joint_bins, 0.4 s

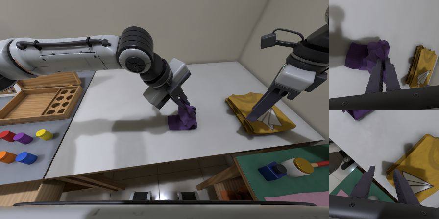R joints 122 66 -106 118 108 -96 6, 374 -295 882, 0 0 -100, 71 -71 0, 47. L joints 96 24 -87 113 81 -63 128, 429 -75 862, 25 -49 -83, 51 -66 55, 7. Torso joints 204. Base. Head 0 50. Camera 147 0 1168, 64 0 -77, 0 -100 0

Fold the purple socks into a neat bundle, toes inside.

128 128 128 128 128 128 128 93 108 160 120 163 91 150 139 9 128 128 128 128 128 128
